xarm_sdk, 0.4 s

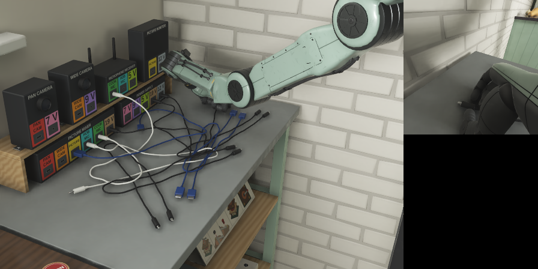R 595 -454 1, 14 -51 -85, -96 -27 0, 10, tips 22 36 129, 24 77 131, 8 53 90, -13 48 80. Base. Camera -47 1004 707, 39 -80 -46, -90 -45 2
arm.set_servo_cartesian([594.9, -454.1, 0.8, -179.9, -31.9, -74.2])
arm.set_gripper_position(75)
arm.move_thumb(21.9, 35.8, 128.7)
arm.move_index(23.6, 77.4, 130.5)
arm.move_middle(7.8, 52.7, 89.7)
arm.move_ring(-13.5, 48.3, 79.8)
base.move(0.0, 0.0, 0.0)

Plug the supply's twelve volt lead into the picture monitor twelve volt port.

arm.set_servo_cartesian([595.3, -454.1, -6.1, -179.8, -31.9, -74.2])
arm.set_gripper_position(76)
arm.move_thumb(22.0, 35.6, 128.7)
arm.move_index(23.6, 77.5, 130.4)
arm.move_middle(7.8, 52.8, 89.4)
arm.move_ring(-13.4, 48.3, 79.1)
base.move(-0.1, 0.0, 0.0)
